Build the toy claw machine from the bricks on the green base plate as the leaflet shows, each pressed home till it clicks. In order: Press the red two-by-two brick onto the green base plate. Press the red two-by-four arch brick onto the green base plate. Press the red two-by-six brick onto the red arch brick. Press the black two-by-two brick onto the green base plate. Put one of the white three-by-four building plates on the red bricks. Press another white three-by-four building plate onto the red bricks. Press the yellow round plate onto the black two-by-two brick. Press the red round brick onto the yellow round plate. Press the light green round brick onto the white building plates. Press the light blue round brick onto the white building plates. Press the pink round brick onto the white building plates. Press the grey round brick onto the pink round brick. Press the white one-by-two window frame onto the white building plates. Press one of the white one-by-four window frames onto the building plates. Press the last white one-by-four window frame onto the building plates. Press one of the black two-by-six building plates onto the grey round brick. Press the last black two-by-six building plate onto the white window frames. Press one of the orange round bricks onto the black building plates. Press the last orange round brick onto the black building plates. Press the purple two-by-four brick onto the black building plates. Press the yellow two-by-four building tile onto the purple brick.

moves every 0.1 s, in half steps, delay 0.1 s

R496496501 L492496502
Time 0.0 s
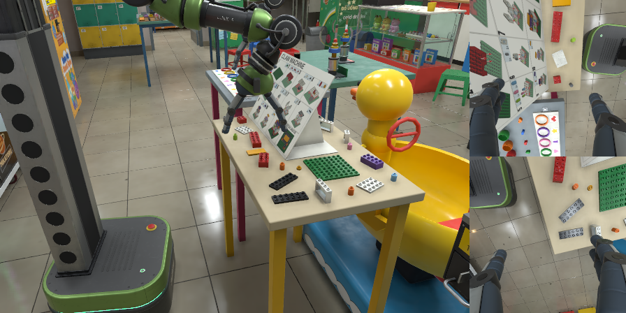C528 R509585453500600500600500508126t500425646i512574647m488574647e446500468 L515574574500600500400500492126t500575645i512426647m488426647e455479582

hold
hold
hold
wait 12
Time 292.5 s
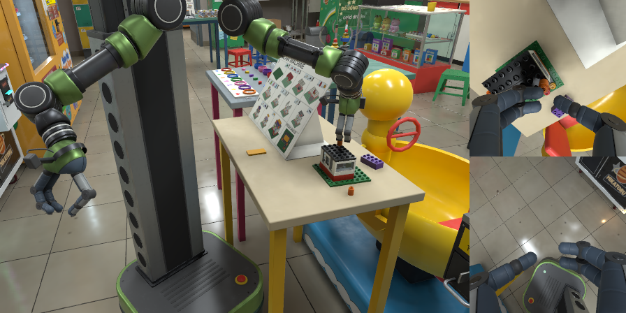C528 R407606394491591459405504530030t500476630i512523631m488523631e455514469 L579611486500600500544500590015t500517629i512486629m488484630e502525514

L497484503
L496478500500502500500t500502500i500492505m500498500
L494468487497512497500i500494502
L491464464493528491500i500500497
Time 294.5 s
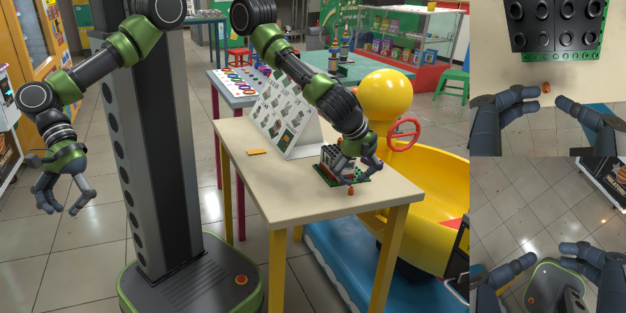C528 R408606393491591459405504530030t500476630i512523631m488523631e455514469 L575626448500600500600500508019t500519629i512482631m488483630e511524503

hold
L497516503
L497534501501500503500
L500542500
L500536500
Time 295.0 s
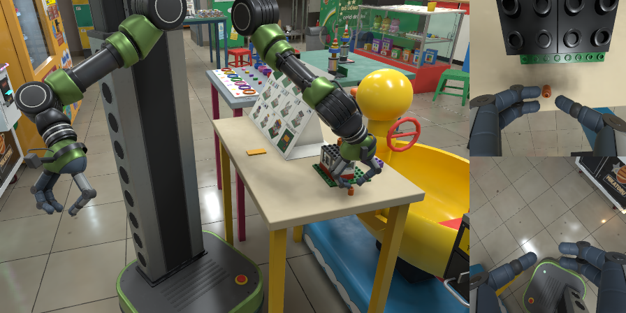C528 R407606394491591459405504530030t500476630i512523631m488523631e455514469 L575631448499600500600501508019t500519629i512482631m488483630e513523499

L499524502
hold
hold
Lt500496500i500504500m500504500
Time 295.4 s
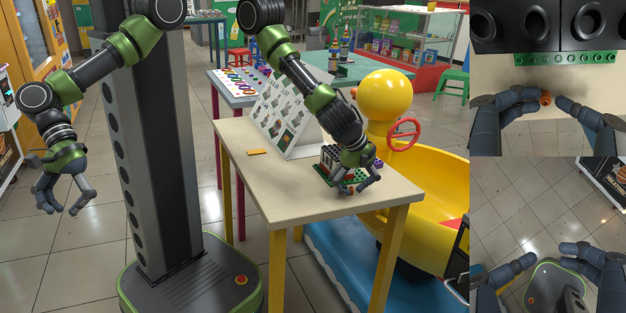C528 R408606393491591459405504530030t500476630i512523631m488523631e455514468 L575634448499600500600501508019t500519629i512482631m488483630e515523497

Lt500495500i500505500m500505500
Lt500495500i500505500m500505500
Lt500495500i500505500m500505500
Lt500495500i500505500m500505500
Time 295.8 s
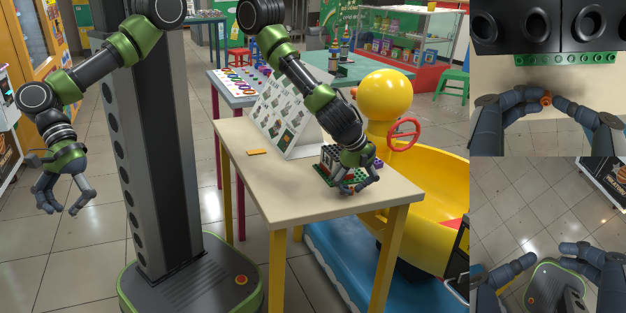C528 R407606394491591459405504530030t500476630i512523631m488523631e455514468 L575634448499600500600501508009t500513629i512487631m488488631e515523497

Lt500501500i500501500m500502500
Lt500498499i500502499m500501499
Lt500496497i500503498m500502498
Li500502498
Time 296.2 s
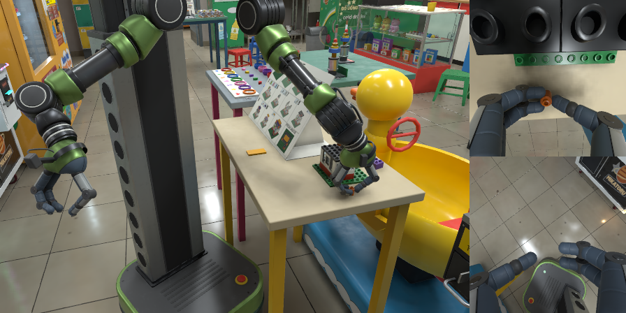C528 R407606394491591459405504530030t500476630i512523631m488523631e455514468 L575634448499600500600501508007t500513630i512488631m488489631e515523497

Li500503498m500503499
hold
Lt500497499
hold
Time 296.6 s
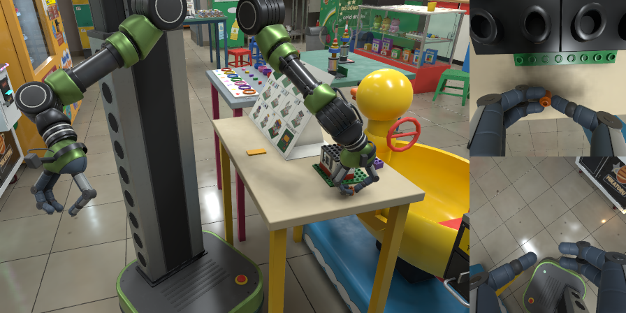C528 R407606394491591459405504530030t500476630i512523631m488523631e455514468 L575634448499600500600501508006t500512629i512488631m488489631e515523497

hold
L497492501
L497484501
L497472501499500497500
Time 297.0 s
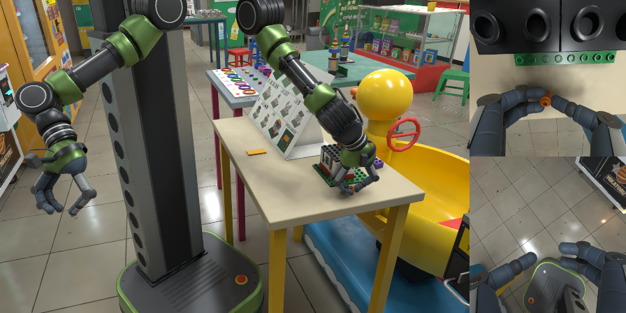C528 R407606393491591459405504530030t500476630i512523631m488523631e455514468 L575633448499600500600501508006t500512629i512488631m488489631e515523498

L499462504497496497500
L502446512490482494500
L506432522482466491500
L513414537476440490500
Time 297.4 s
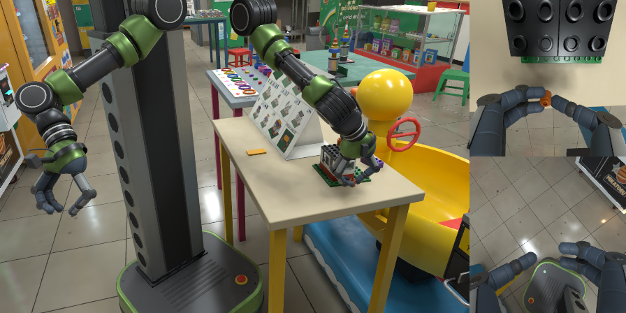C528 R407606393491591459405504530030t500476630i512523631m488523631e455514468 L576624449503600495598498517006t500512629i512488631m488489631e509525506

L517402554474420494500
L519414567489406506500
L516438575503404520500
L510474566511418526500
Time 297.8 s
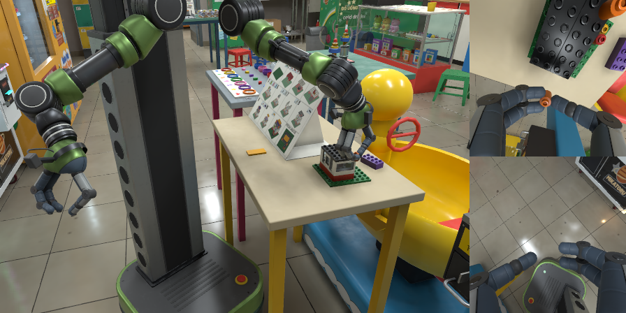C528 R407606394491591459405504530030t500476630i512523631m488523631e455514468 L578611458507599488581502558006t500512629i512488631m488489631e503525512

L503500553512436524500
L500516532510462517500
L499518514
L498512506
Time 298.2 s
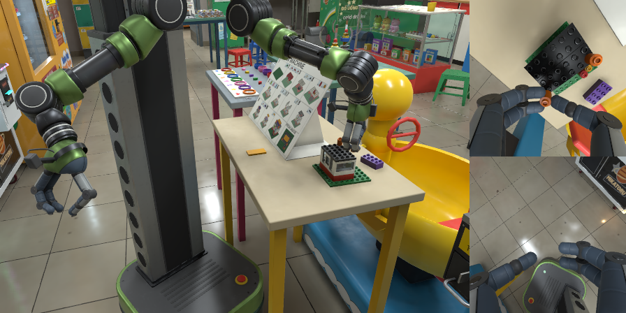C528 R408606393491591459405504530030t500476630i512523631m488523631e455514469 L579610467497600494555506583006t500512629i512488631m488489631e508525508

hold
hold
hold
hold
hold
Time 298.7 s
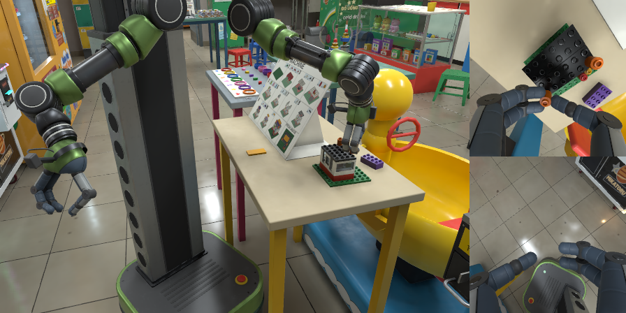C528 R407606394491591459405504530030t500476630i512523631m488523631e455514468 L579612467497600495555506584006t500512629i512488631m488489631e510525507

hold
L500504500
L502508501
L502512501m500503497
L500510500
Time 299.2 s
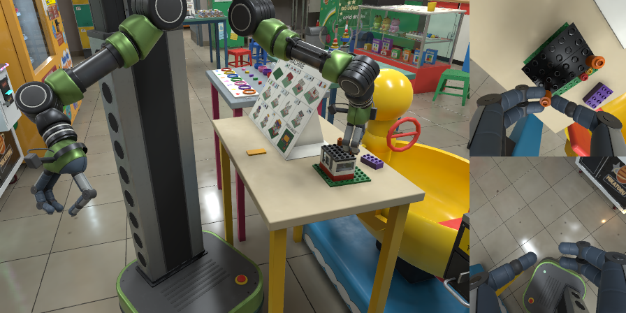C528 R407606394491591459405504530030t500476630i512523631m488523631e455514469 L580613467497600495555506584006t500512629i512488631m488489631e510525507

hold
L497502501
Lt500498500m500503499
hold
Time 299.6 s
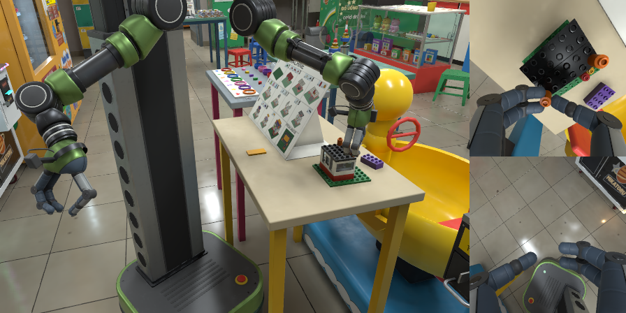C528 R408606394491591459405504530030t500476630i512523631m488523631e455514469 L580614467497600495555506584006t500512629i512488631m488489630e511524506

Lt500498499
hold
Lm500502499
Lt500498499i500502499
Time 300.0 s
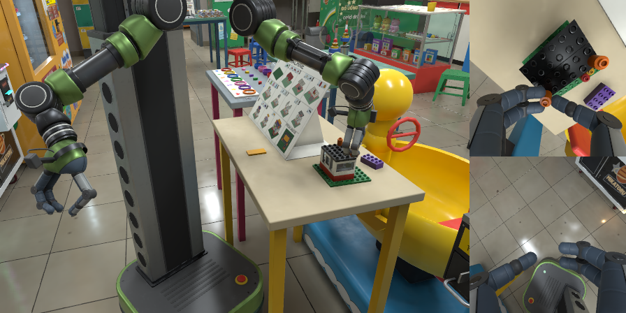C528 R407606394491591459405504530030t500476630i512523631m488523631e455514469 L580614467497600495555506584006t500512629i512489631m488489630e511524506

hold
hold
L499500502
L500502500
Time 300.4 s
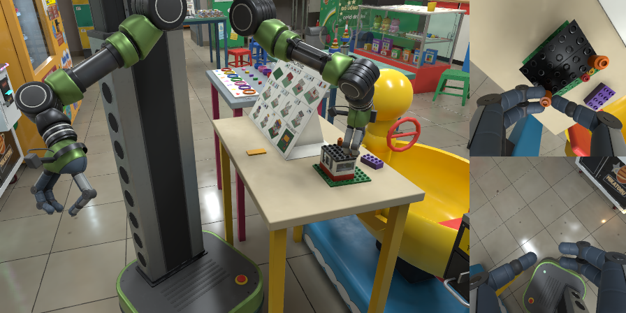C528 R407606394491591459405504530030t500476630i512523631m488523631e455514469 L580614467497600495555506584006t500512629i512488631m488489630e511524506

L500504500
L499508502
L499510502t500497499i500503499
L499512502
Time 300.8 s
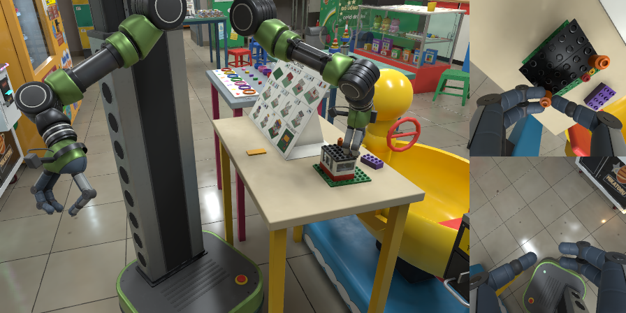C528 R407606394491591459405504530030t500476630i512523631m488523631e455514469 L580615467497600495555506584006t500512629i512488630m488489630e511524506

L499508502
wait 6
L499502502t500498499i500502499m500501500
L500496500t500501500i500501500m500501500
L500488500t500502500i500499500m500499500
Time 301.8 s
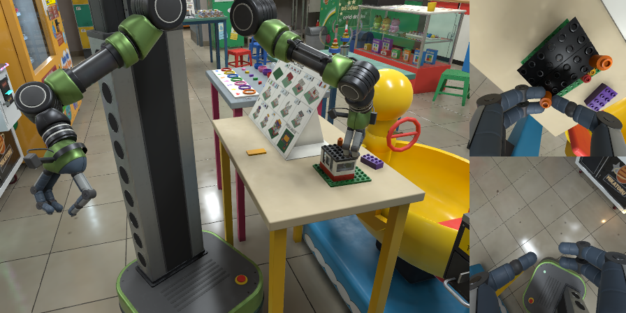C528 R407606394491591459405504530030t500476630i512523631m488523631e455514469 L580615467497600495555506583006t500512629i512488630m488489630e511524506

L498478499t500503500i500497500m500497500
L498468499506500496500
L497464501509500493500t500502500m500497500
L510474502509500493500
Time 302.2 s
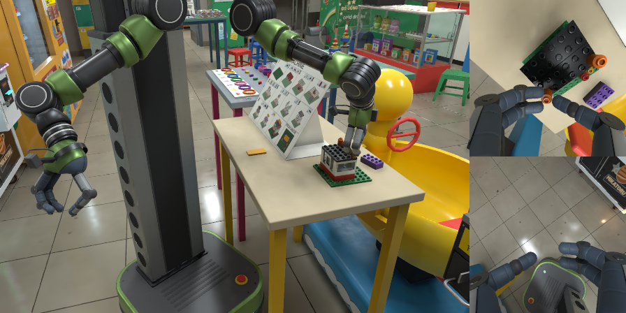C528 R408606394491591459405504530030t500476630i512523631m488523631e455514468 L580612467498600497555504584012t500515629i512486631m488487630e510525507

L523490502i500499500
L523504501
L513514501m500499501
L502516501
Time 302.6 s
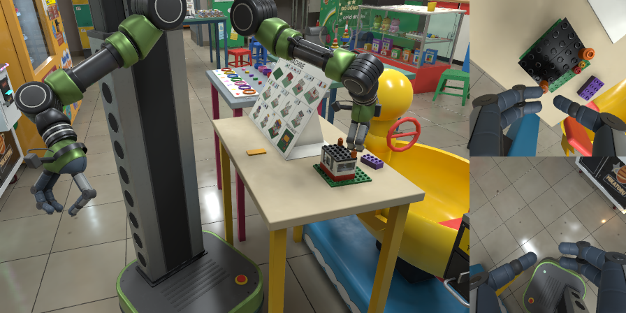C528 R407606394491591459405504530030t500476630i512523631m488523631e455514469 L583610467500600500555500584014t500516630i512485631m488485630e512524505

L497514501
hold
L497510503
Li500498504
